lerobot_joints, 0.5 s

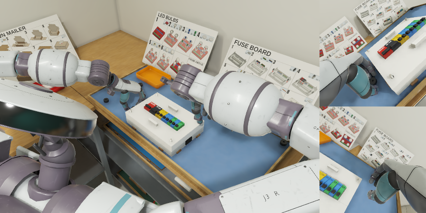R joints 152 55 -104 132 69 -88 95, 644 -182 161, 0 0 -100, 95 -32 0, 22, tips 21 37 153, 34 79 154, 9 79 155. L joints 145 59 -117 120 69 -45 41, 708 177 33, 0 1 -100, -86 51 0, 32, tips 22 -32 153, 34 -84 155, 9 -84 154. Torso joints 276. Camera -44 -398 824, 66 38 -65, 46 -89 -6
{"right_j1.pos": 151.8, "right_j2.pos": 54.8, "right_j3.pos": -104.0, "right_j4.pos": 131.8, "right_j5.pos": 68.7, "right_j6.pos": -88.4, "right_j7.pos": 95.1, "right_grip.pos": 19, "right_thumb_x.pos": 21.2, "right_thumb_y.pos": 36.6, "right_thumb_z.pos": 153.1, "right_index_x.pos": 33.5, "right_index_y.pos": 78.9, "right_index_z.pos": 154.4, "right_middle_x.pos": 9.2, "right_middle_y.pos": 79.2, "right_middle_z.pos": 154.6, "left_j1.pos": 145.3, "left_j2.pos": 58.5, "left_j3.pos": -116.6, "left_j4.pos": 120.3, "left_j5.pos": 69.1, "left_j6.pos": -45.5, "left_j7.pos": 40.8, "left_grip.pos": 27, "left_thumb_x.pos": 21.8, "left_thumb_y.pos": -31.7, "left_thumb_z.pos": 153.2, "left_index_x.pos": 33.5, "left_index_y.pos": -83.5, "left_index_z.pos": 155.0, "left_middle_x.pos": 9.3, "left_middle_y.pos": -84.1, "left_middle_z.pos": 154.3, "t1.pos": 276.1}

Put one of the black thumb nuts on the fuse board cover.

{"right_j1.pos": 151.7, "right_j2.pos": 54.7, "right_j3.pos": -104.0, "right_j4.pos": 131.7, "right_j5.pos": 68.7, "right_j6.pos": -88.4, "right_j7.pos": 95.0, "right_grip.pos": 19, "right_thumb_x.pos": 21.3, "right_thumb_y.pos": 36.1, "right_thumb_z.pos": 153.3, "right_index_x.pos": 33.2, "right_index_y.pos": 79.3, "right_index_z.pos": 154.9, "right_middle_x.pos": 9.2, "right_middle_y.pos": 78.8, "right_middle_z.pos": 154.7, "left_j1.pos": 144.9, "left_j2.pos": 58.5, "left_j3.pos": -116.6, "left_j4.pos": 120.2, "left_j5.pos": 68.7, "left_j6.pos": -45.2, "left_j7.pos": 41.0, "left_grip.pos": 3, "left_thumb_x.pos": 21.3, "left_thumb_y.pos": -42.9, "left_thumb_z.pos": 152.9, "left_index_x.pos": 33.6, "left_index_y.pos": -71.5, "left_index_z.pos": 154.6, "left_middle_x.pos": 8.9, "left_middle_y.pos": -72.0, "left_middle_z.pos": 154.1, "t1.pos": 276.0}
